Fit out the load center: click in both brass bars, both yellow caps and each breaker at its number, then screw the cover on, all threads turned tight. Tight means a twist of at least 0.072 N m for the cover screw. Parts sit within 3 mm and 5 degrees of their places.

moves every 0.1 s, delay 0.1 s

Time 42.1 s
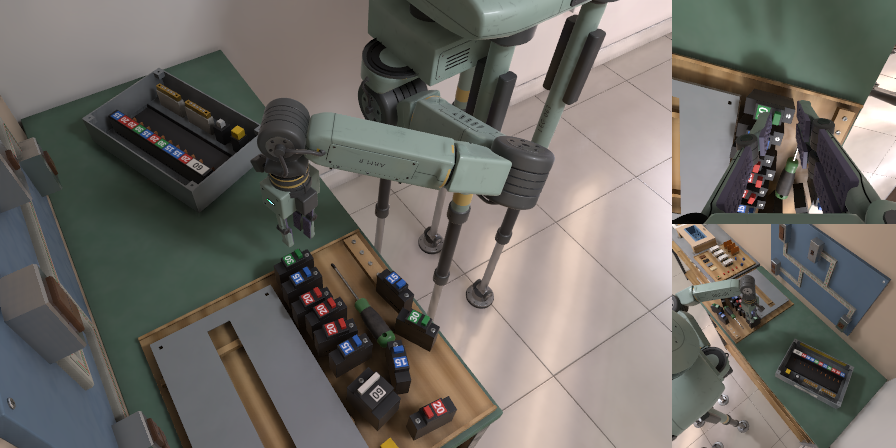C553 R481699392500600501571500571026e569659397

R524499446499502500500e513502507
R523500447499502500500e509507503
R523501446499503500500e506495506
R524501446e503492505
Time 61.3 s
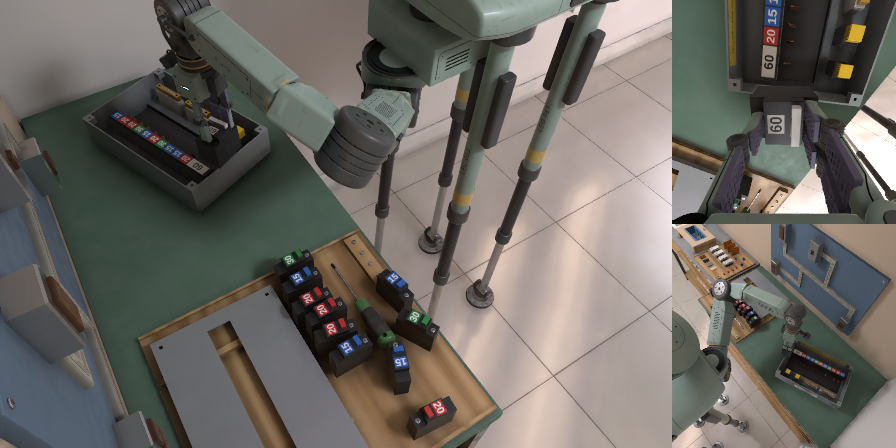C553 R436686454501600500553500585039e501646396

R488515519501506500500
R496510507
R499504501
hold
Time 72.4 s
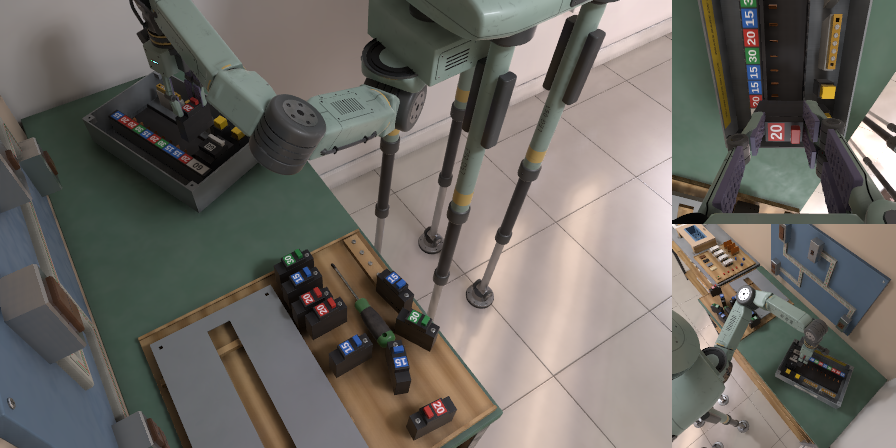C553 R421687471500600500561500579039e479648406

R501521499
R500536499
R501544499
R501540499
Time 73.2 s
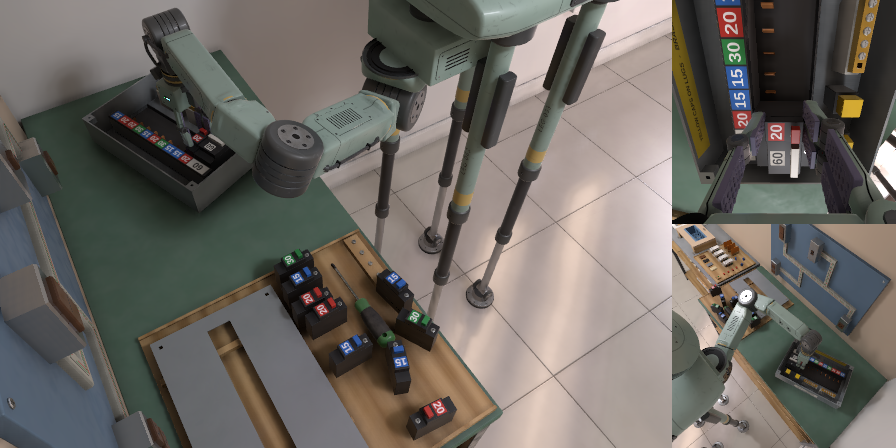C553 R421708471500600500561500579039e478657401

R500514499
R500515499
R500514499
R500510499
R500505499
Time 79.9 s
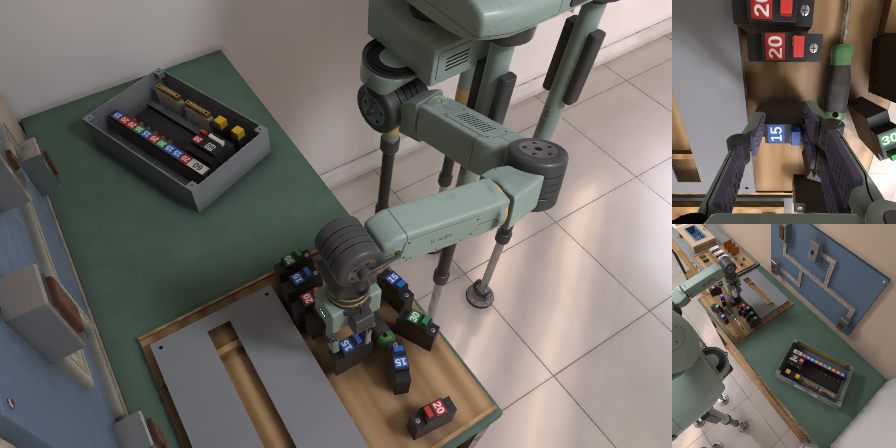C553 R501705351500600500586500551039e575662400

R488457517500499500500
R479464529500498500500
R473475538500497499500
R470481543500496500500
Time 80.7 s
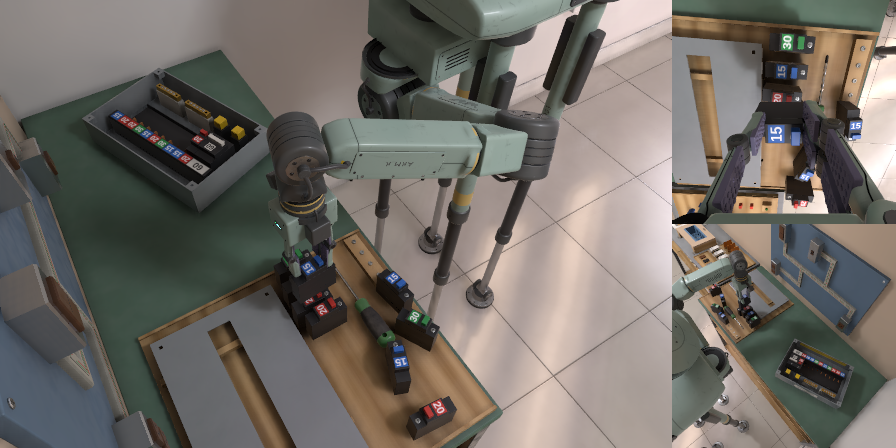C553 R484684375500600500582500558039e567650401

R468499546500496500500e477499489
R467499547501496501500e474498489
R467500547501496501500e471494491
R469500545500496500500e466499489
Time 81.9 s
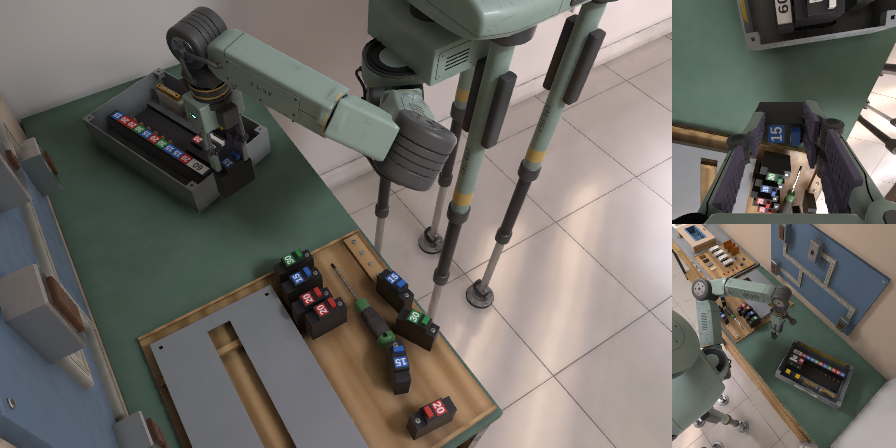C553 R445683432500600499571500570039e523644393

R468499546500496501500e446501510
R469500546500496501500e444505513
R468500546500496501500e448501519
R468500546500496501500e452497523
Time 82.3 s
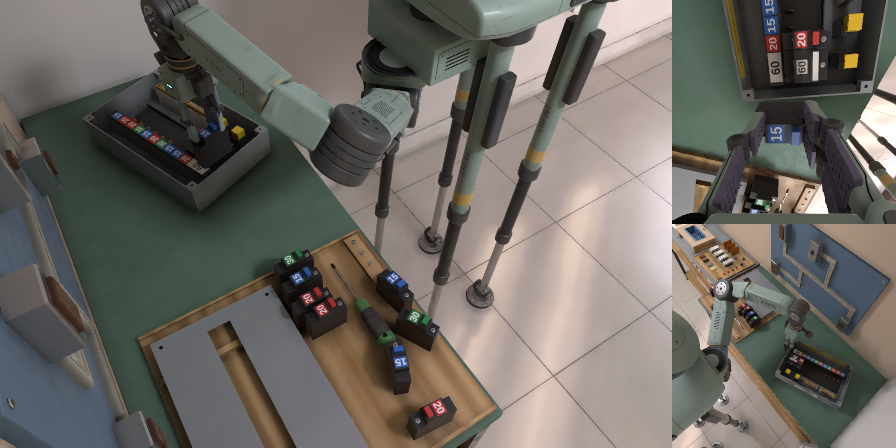C553 R432683451501600500567500574039e500645397

R469501545500496501500e451503525
R471502543500497501500e454506525
R477508532501498500500e467505520
R486510519e483502512
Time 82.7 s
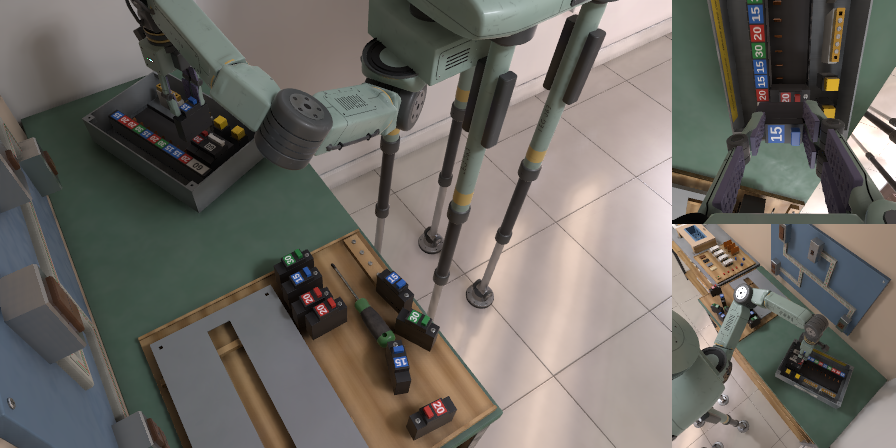C553 R419684470500600499563500578039e479646407

R494507508501499501500
R498503502
hold
hold
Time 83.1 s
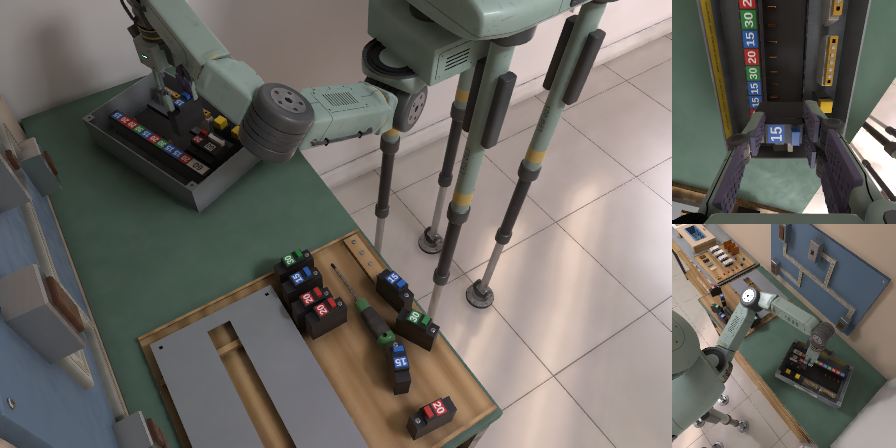C553 R415687475500600500561500579039e475646410

hold
hold
R500509500
R501521500
R501537499
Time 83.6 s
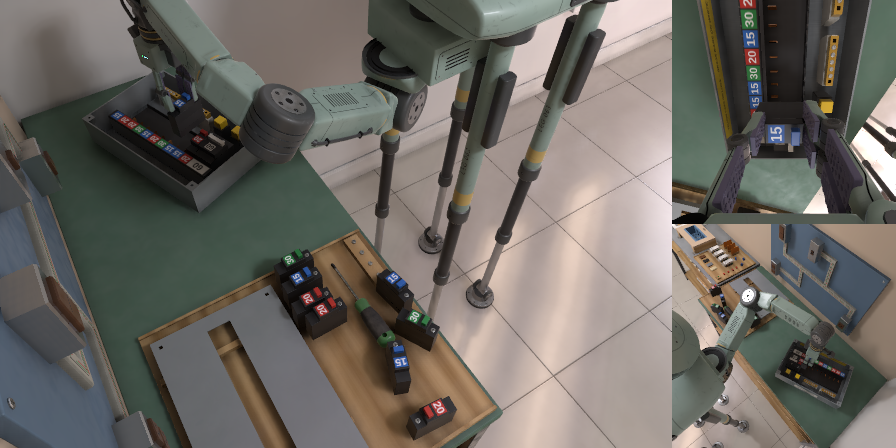C553 R415688475500600500562500579039e475647410

R501544499
R501540499
R500528499
R500518500
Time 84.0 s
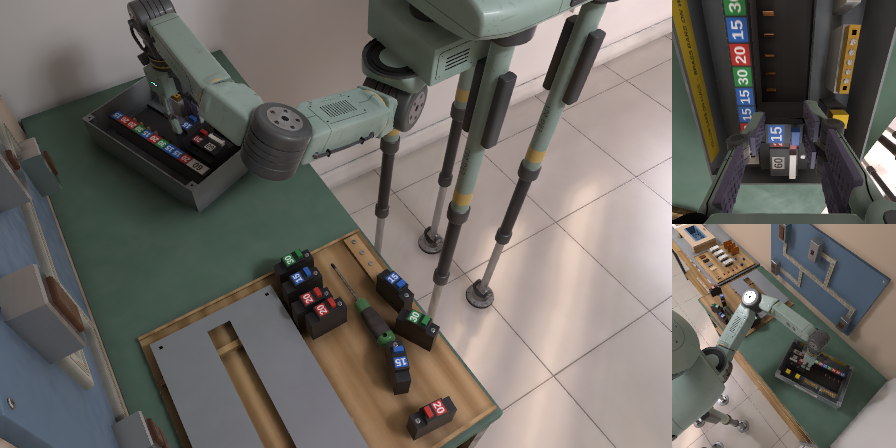C553 R416705475500600500562500579039e474654406

R500515500
R500513500
R500514500
R500515499
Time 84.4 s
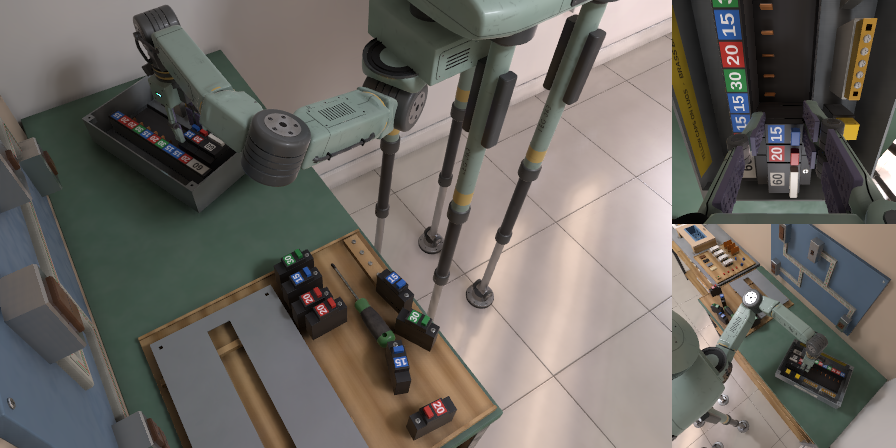C553 R416709475500600500561500579039e473655406

R500514499
R500510499
R500505499
R500501499
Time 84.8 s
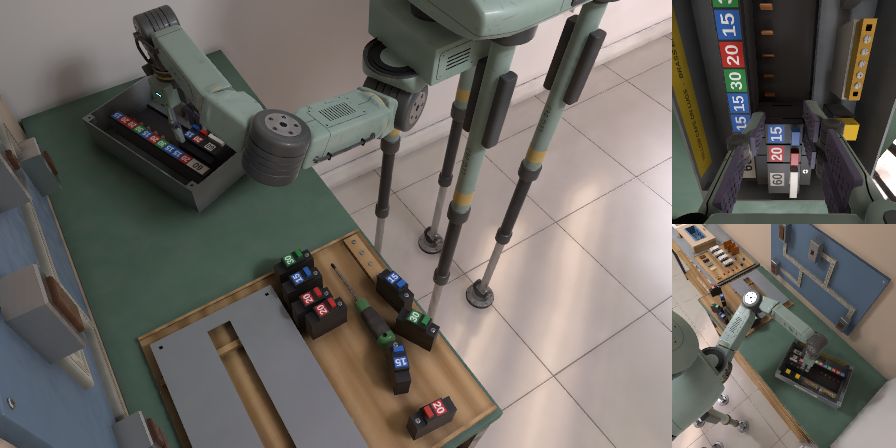C553 R416709475500600500561500579039e473655406

R500498499
hold
R500497499
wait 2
R500498499500500500510
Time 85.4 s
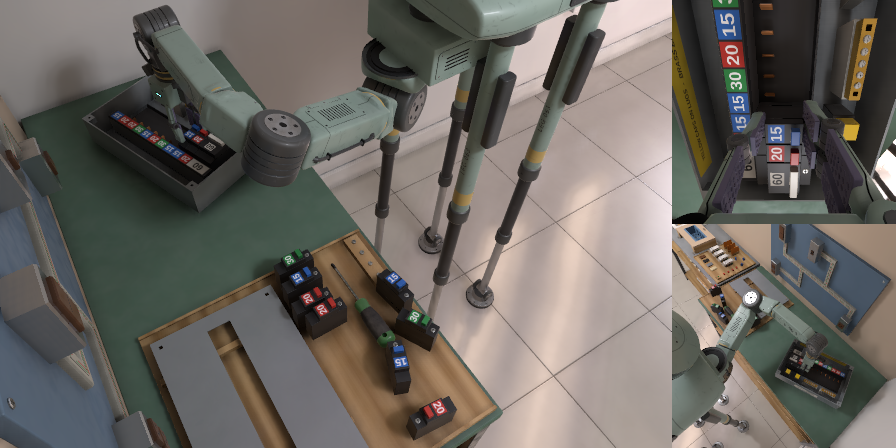C553 R416709475500600500561500579039e474655406

R500498499500500500509
hold
R500499500
hold
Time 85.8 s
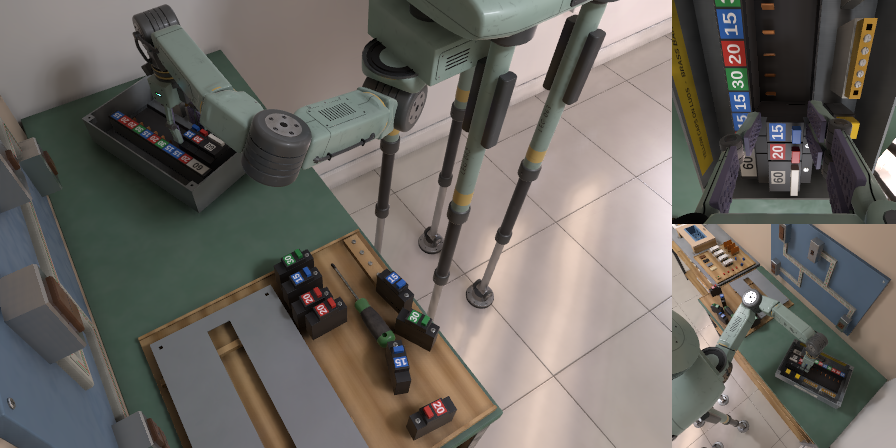C553 R416708475500600500561500579048e474655406

hold
R501495500
R501485499
R507477491500498500506
R517475478500496500500
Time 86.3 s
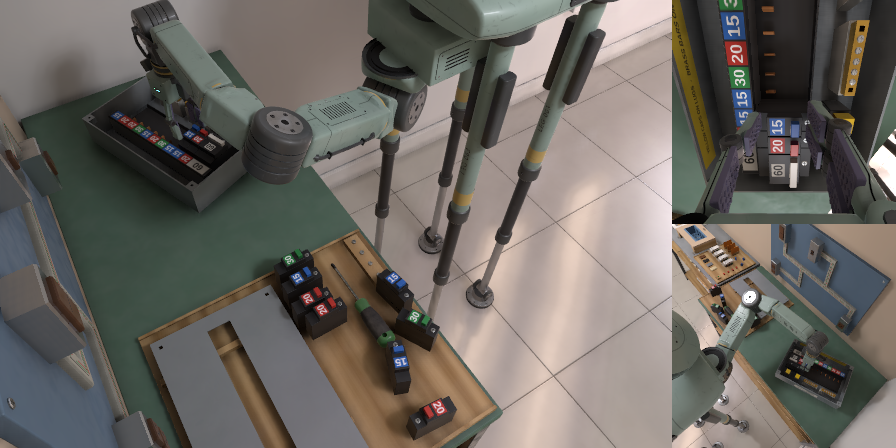C553 R417703474500600500561500580049e476653405

R527478466500494499500
R533485458500493499500
R536493454500492500500
R537498453499492500500
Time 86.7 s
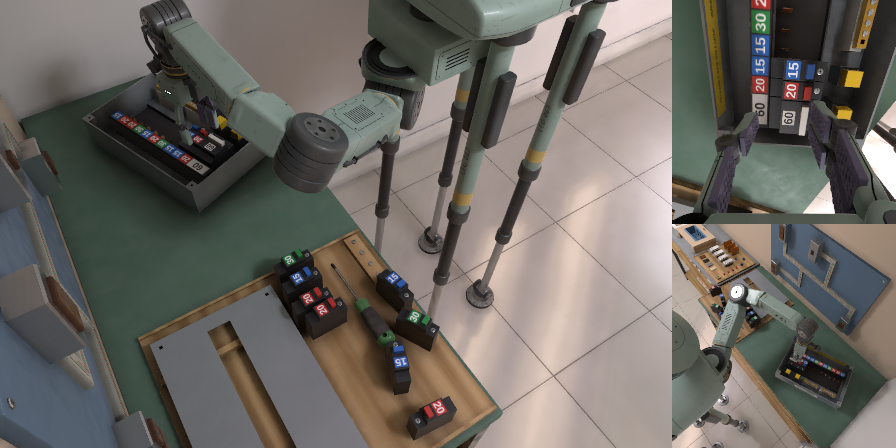C553 R427697460500600500554500584054e488651399

R537499453499492499500e552511478
R536500454500492499500
R536501453500491499500
R536501454500491499500
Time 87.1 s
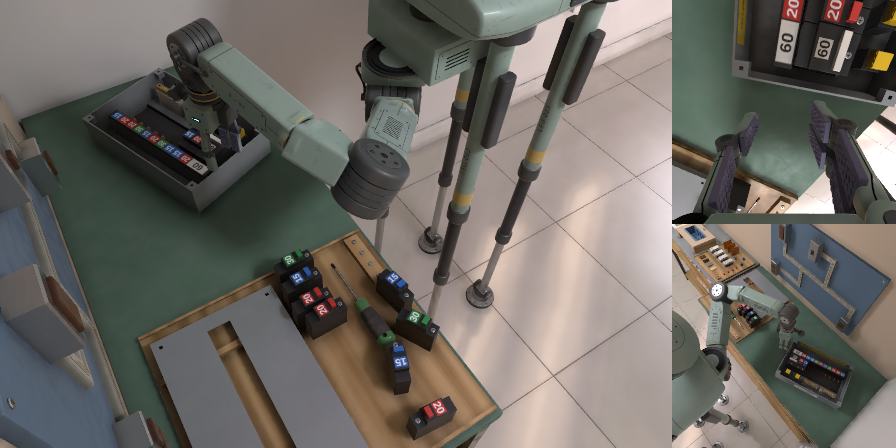C553 R442696441499600500544500590054e510655389

R536500454500492499500e559505496
R537500454500492499500e562498503
R536500454499492499500e557500506
R536500454499492499500e555500510
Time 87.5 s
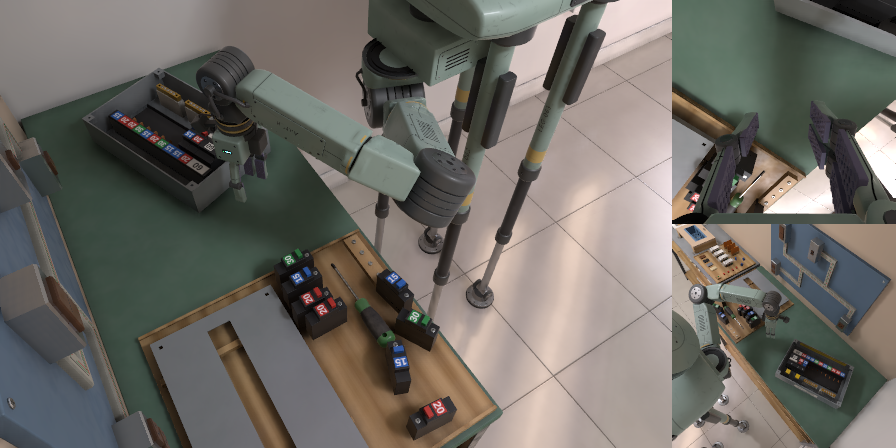C553 R457696422500600500533500594054e534658387

R535500454500492499500e553497514
R536500454500492500500
R536500455499492500500e544500517
R536501454499492499500e540495520
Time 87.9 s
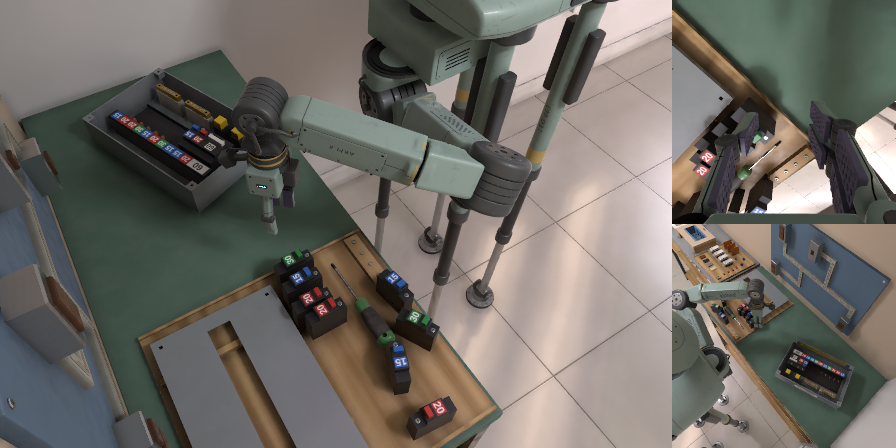C553 R472696404499600501522499598054e556659392

R536500453499491499500e535497519
R536500454500491500500e529503516
R536500454500492500500e526494519
R537500454500492499500e522492518
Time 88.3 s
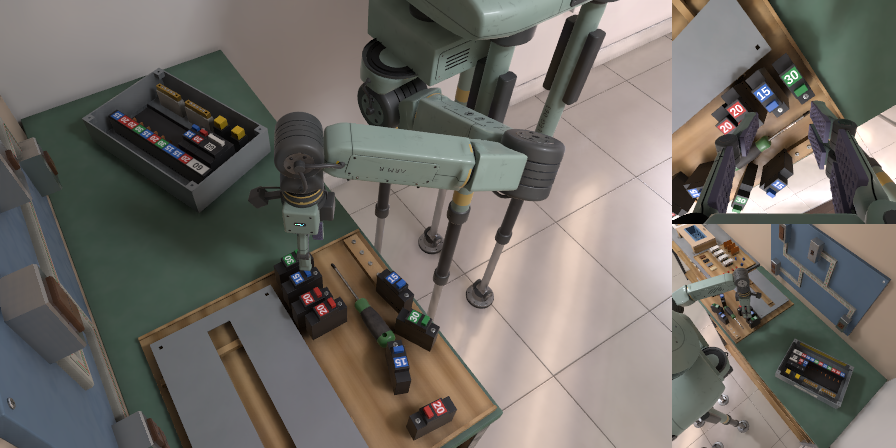C553 R487696384500600501510499600054e571659399

R536499454499492499500e517498513
R536500453499492500500e513505508
R536501453499492500500
R536500454499491500500
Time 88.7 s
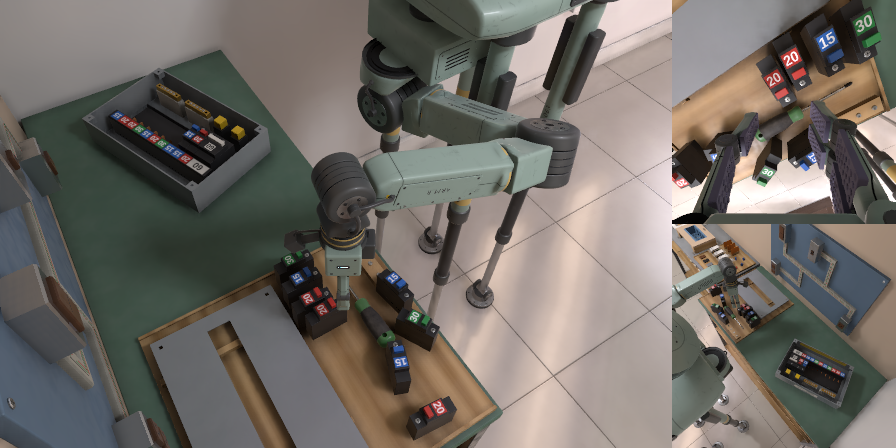C553 R502696366500600501499499600054e579658405

R535502455499492499500
R534506456499492499500
R528511463499493499500
R519516475499495500500
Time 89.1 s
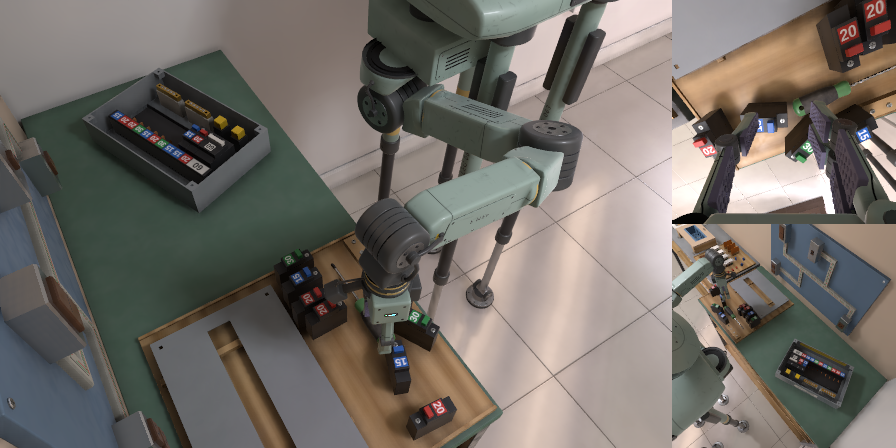C553 R516698347500600501487499599054e581660406

R508514488
R502508495
hold
hold
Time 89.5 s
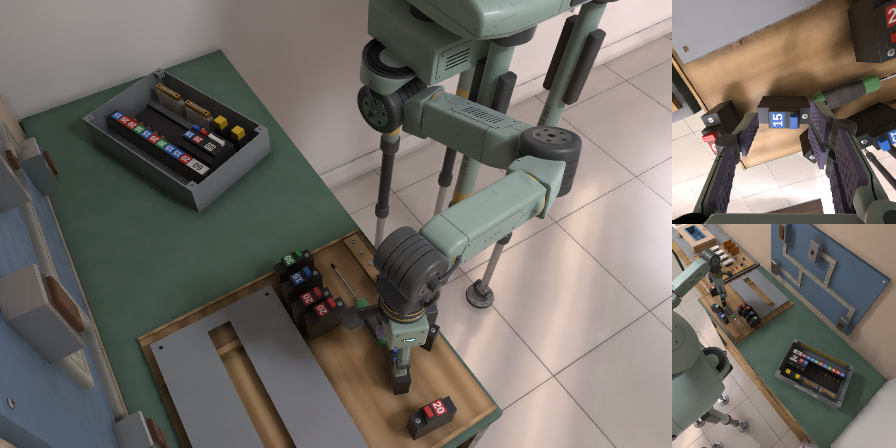C553 R520702342500600500484500599054e582663405

hold
R500509500
R500517500
R500521500
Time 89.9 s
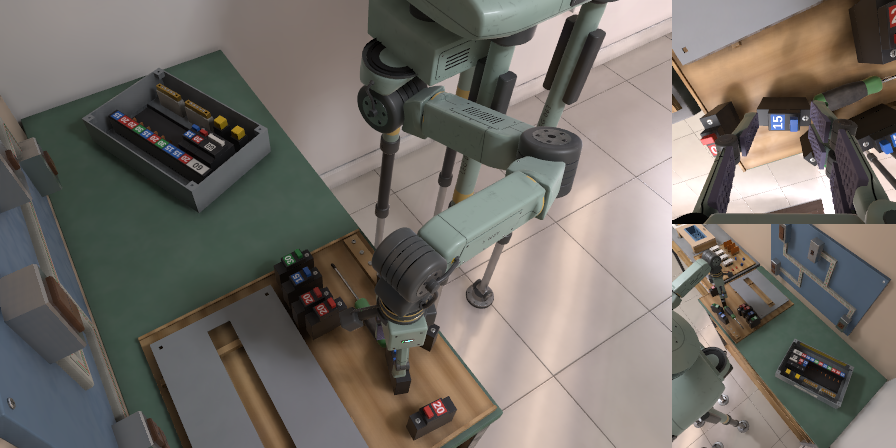C553 R520705342500600500484500599054e582664405

R500515500
R500509501
hold
hold
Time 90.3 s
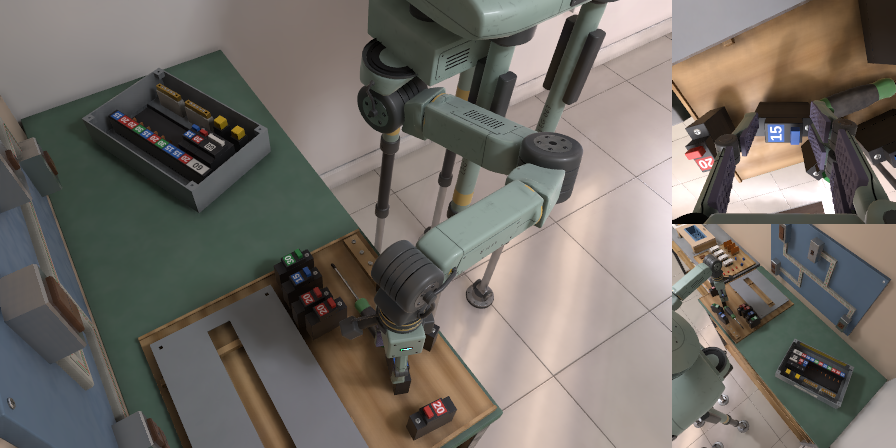C553 R520710343500600500484500599054e583667405

R500500500500500500476
hold
hold
hold
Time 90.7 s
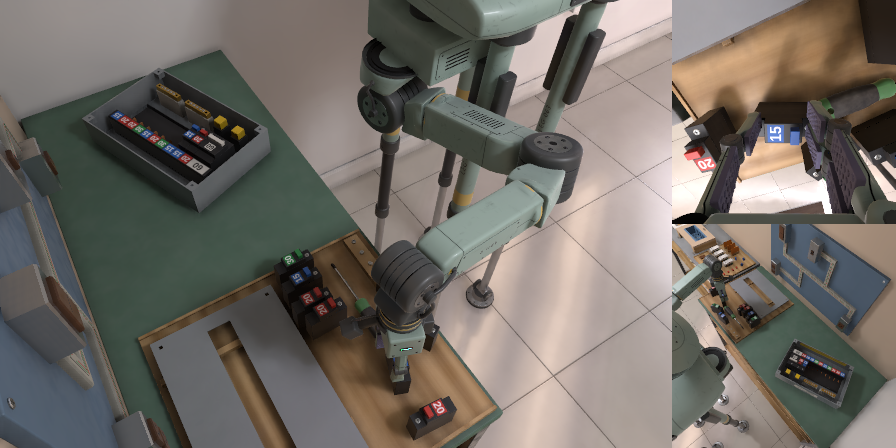C553 R520710343500600500484500599044e583667405

hold
hold
hold
hold
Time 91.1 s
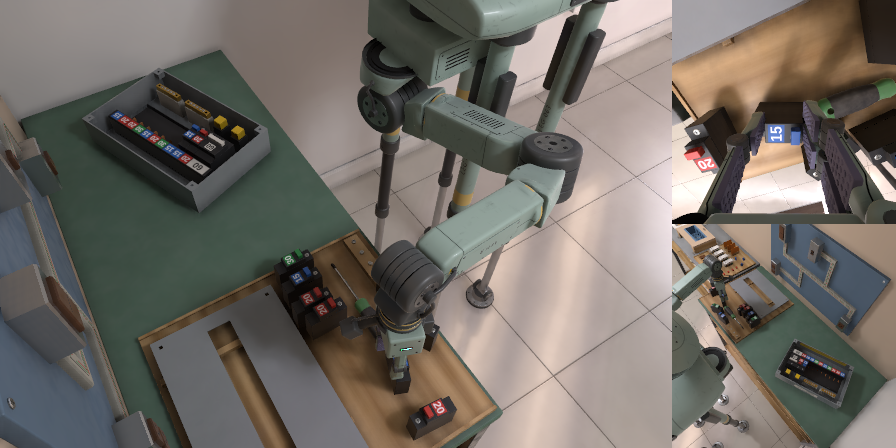C553 R520710343500600500484500599039e583667405

R500498499
R500489499
R499478501
R494464508500501500500
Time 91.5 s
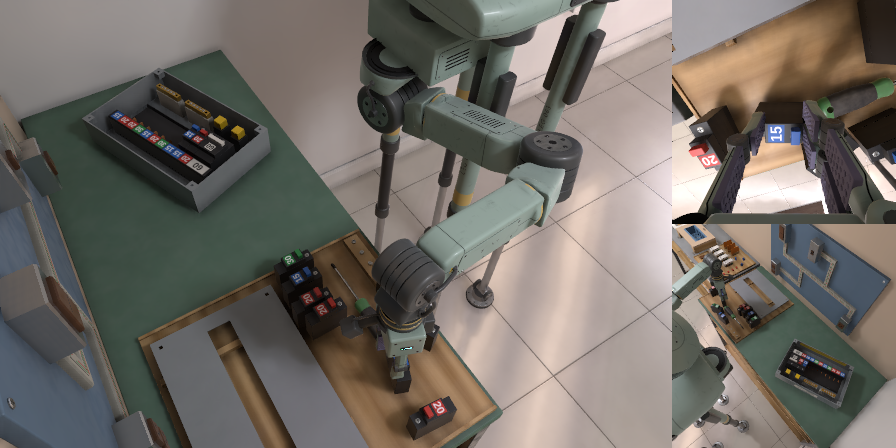C553 R520707342500600500484500599039e583666405

R488456515500503500500
R479458526500505500500
R472467535500506500500
R467477541501507499500
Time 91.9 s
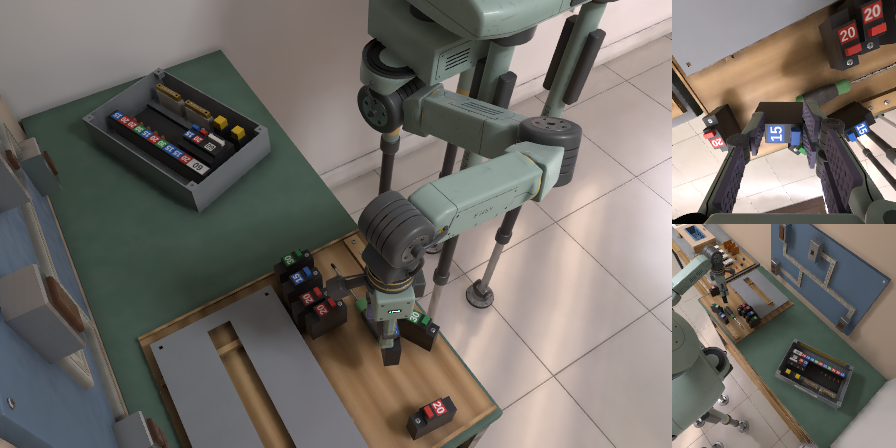C553 R512690352500600499490501600039e580656406

R465483544501507500500
R463488545501507500500
R463492546500508500500
R463494546501508500500
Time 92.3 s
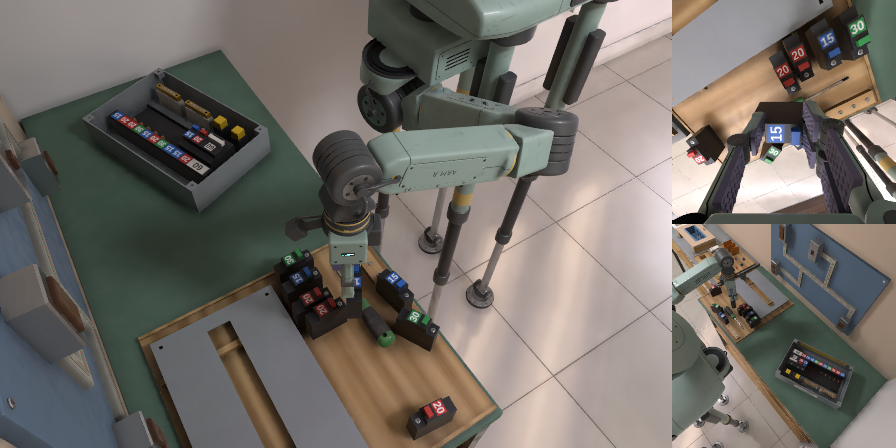C553 R499685368500600499499501600039e577653406

R463496546501508501500e483497490
R463498546501508501500e480497488
R463499546501508500500e475499485
R462499546501508500500e470500483
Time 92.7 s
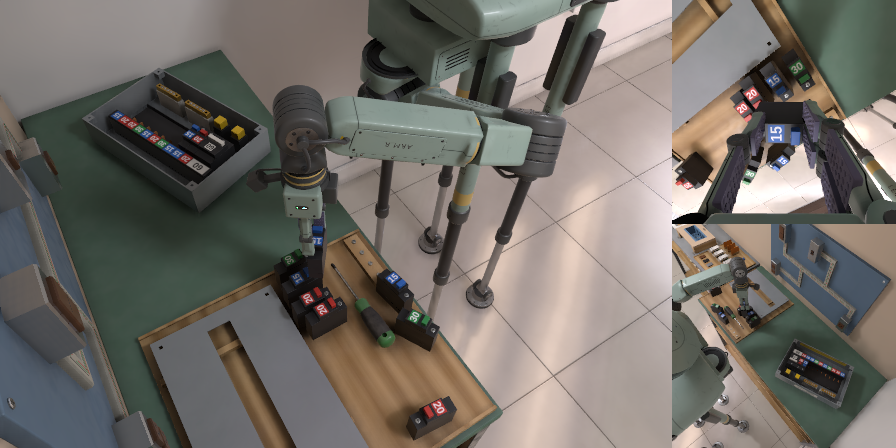C553 R484683387500600499511501599039e570650403

R462500546500508500500e467500483
R462501547500508501500e463497485
R463500547501508501500e459497486
R463500546501508500500e457492490
